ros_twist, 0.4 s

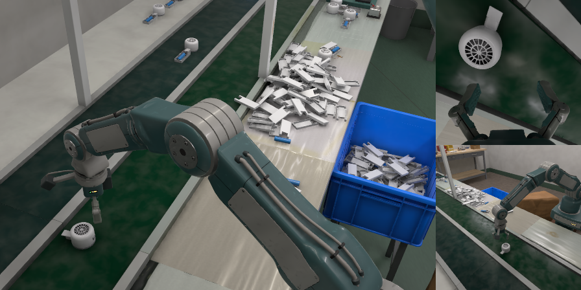R 630 -192 59, 1 0 -100, 62 -78 0, 70. Base. Camera 102 444 868, 28 -74 -61, -93 -38 4

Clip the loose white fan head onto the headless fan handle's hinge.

twist: {linear: {x: -0.001, y: 0.015, z: -0.003}, angular: {x: 0.00, y: 0.00, z: -0.17}}
gripper: {position: 0.070}
cmd_vel: {linear: {x: 0.000, y: 0.000}, angular: {z: 0.000}}
